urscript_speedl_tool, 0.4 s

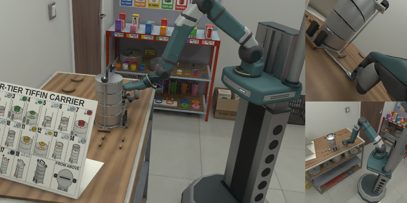R -91 694 1361, -36 93 -6, -92 -36 -14, 0, tips 21 44 80, 17 49 125, 6 44 74. Base. Camera 1620, 3 45 90, 100 -6 0

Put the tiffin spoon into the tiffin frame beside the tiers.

speedl(in_tool([-0.047, -0.008, -0.004, 0.00, -0.03, 0.07]), a=5)
rq_move(255)
set_thumb([0.000, 0.000, 0.000])
set_index([0.001, 0.000, -0.001])
set_middle([0.000, 0.000, 0.000])
set_base([0.000, 0.000, 0.000])
